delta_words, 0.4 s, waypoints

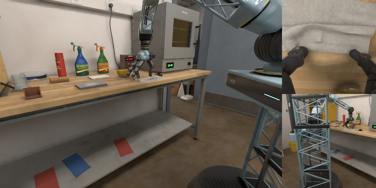R 26 168 1016, 0 100 0, -79 0 -61, 92, tips 0 -58 176, 30 125 157, 0 56 178, -30 124 157. Camera 1053, 0 30 95, 100 0 0

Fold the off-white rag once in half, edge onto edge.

R down 14 open 1t500500500i500499500m500501500r500500500
